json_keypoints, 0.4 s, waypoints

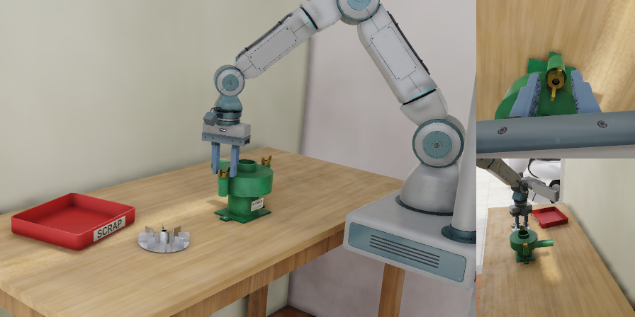R 481 282 136, -1 0 -100, 95 31 -1, 36. Base. Camera -473 1437 574, 60 -76 -26, -77 -63 6
{"arm": {"points": [482.5, 281.8, 256.2, 454.9, 273.3, 136.5, 508.0, 290.5, 136.0]}, "base": [0.0, 0.0, 0.000]}

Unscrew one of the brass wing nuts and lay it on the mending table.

{"arm": {"points": [482.0, 281.2, 256.5, 472.0, 278.7, 136.5, 490.9, 285.2, 136.5]}, "base": [-0.1, 0.0, -0.001]}
